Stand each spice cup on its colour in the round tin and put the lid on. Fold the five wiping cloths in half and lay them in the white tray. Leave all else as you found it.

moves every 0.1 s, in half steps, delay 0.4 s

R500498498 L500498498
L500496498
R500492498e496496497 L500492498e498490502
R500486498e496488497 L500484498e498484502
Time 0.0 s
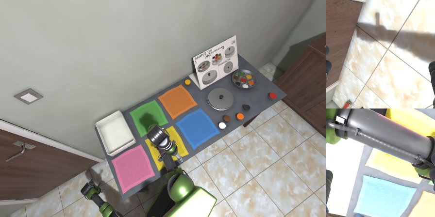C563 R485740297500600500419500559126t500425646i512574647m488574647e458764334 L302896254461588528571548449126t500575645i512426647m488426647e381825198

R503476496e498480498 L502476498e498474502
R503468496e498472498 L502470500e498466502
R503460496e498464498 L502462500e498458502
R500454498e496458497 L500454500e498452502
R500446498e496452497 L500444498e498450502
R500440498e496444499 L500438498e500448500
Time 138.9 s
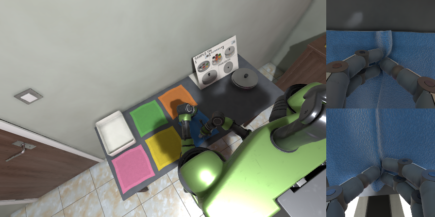C563 R543789339500600500586500551001t500491644i512511644m488506647e632747303 L522789375500600500586500551000t500508644i512494647m488493644e512749281

R500446498497500506500 L500446498503500496500
R500446500497500506500 L498446500503500496500
R500446502497502508500 L496446501503500494500
R497446506496502510500 L495446505507500495500
R495448507498500512500 L495448507509500493500
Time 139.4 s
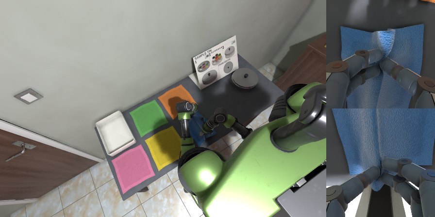C563 R543780339496600498586504551000t500491644i512510644m488506647e630748303 L522780375503600502586497551000t500508644i512494647m488493644e512749282

R494448509498500512500 L492448509511500494500
R494450509500500512500 L492450509509500495500
R496458510500500510500 L493456507509500495500
R497466508498500510500 L495466505507500497500
R497480504 L497478504
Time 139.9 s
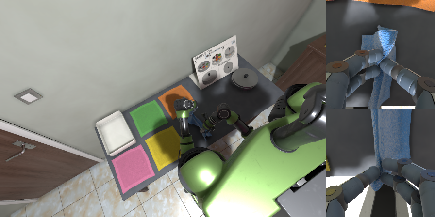C563 R543768340489599496586511550000t500490645i512510644m488506647e628748303 L521768376507600506586491551000t500508644i512494647m488493644e511748284

hold
R500496498
hold
hold
hold
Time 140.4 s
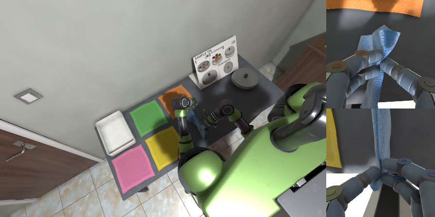C563 R542761342483598495585517550000t500490645i512510644m488506647e624749304 L520761378509599511585486550000t500508644i512494647m488493644e510748287

hold
hold
R500500498
L502500500
hold
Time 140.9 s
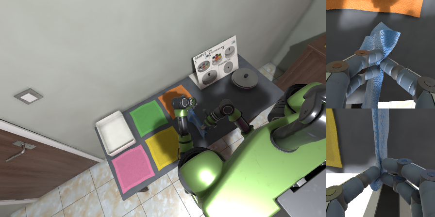C563 R542761342483598495585517550000t500490645i512510644m488506647e624749304 L520761378509599511585486550000t500508644i512494647m488493644e510747287

R502500498
hold
hold
hold
hold
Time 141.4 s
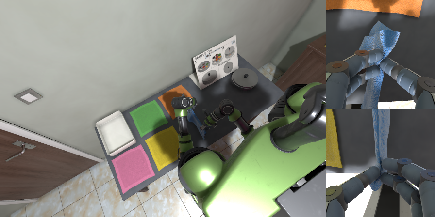C563 R542761342483598495585517550000t500490645i512510644m488506647e624749304 L521761378509599511585486550000t500508644i512494647m488493644e510747287

hold
hold
hold
hold
hold
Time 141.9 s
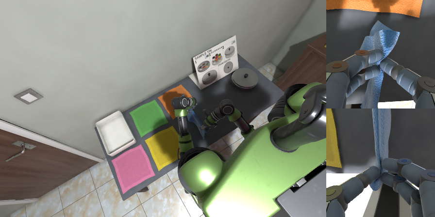C563 R542761342483598495585517550000t500490645i512510644m488506647e625749303 L521761378509599511585486550000t500508644i512494647m488493644e510747287

hold
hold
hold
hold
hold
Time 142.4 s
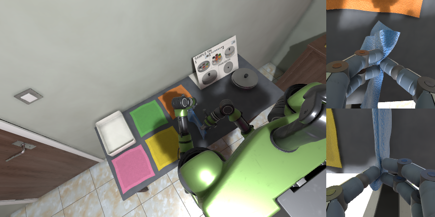C563 R542761342483598495585517550000t500490645i512510644m488506647e625749303 L521761378509599511585486550000t500508644i512494647m488493644e510747287

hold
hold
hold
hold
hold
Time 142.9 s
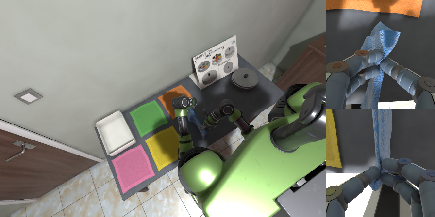C563 R542761342483598495585517550000t500490645i512510644m488506647e625749303 L521761378509599511585486550000t500508644i512494647m488493644e510747287

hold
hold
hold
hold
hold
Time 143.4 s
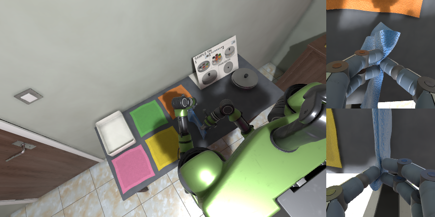C563 R542761342483598495585517550000t500490645i512510644m488506647e625749303 L521761378509599511585486550000t500508644i512494647m488493644e510747287

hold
B500502500
B500508500
B500518500
L495498495 B499529500
B499539500
B499548499
B499555499
R498500498 B499560499
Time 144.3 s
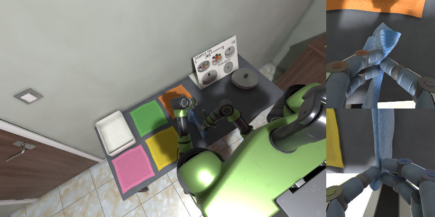C563 R538761340482598495585518550000t500490645i512510644m488506647e618749300 L517761376509599511586487550000t500508644i512494647m488493644e504747283

B499563500
B499566500
B499567499
B499566499
B499564500
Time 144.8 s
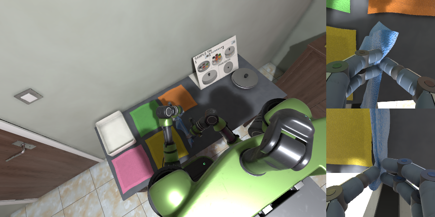C563 R516761326482598495585517550000t500490645i512510644m488506647e599749287 L495761362509599511586486550000t500508644i512494647m488493644e484747271

B499560500
B499554499
B500547499
B500538500
B499529500
